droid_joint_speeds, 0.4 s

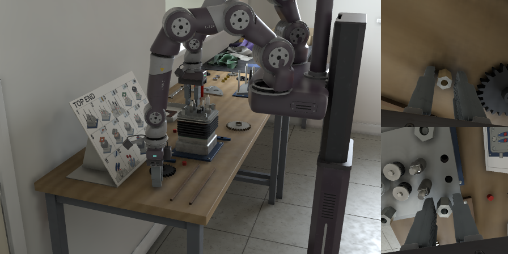R joints -32 21 39 91 0 30 123, 379 10 171, -1 0 -100, 100 -3 -1, 25. L joints 28 48 36 88 0 9 168, 372 357 18, -1 -1 -100, 29 -96 0, 28. Torso joints 841. Base. Camera -159 1514 694, 32 -88 -36, -94 -34 0

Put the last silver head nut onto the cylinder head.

[0.00, -0.01, 0.00, 0.01, 0.00, -0.02, -2.14, 0.74, 0.00, 0.03, 0.00, -0.02, 0.01, 0.00, 0.00, 1.00, 0.000, 0.000, 0.000, 0.000]
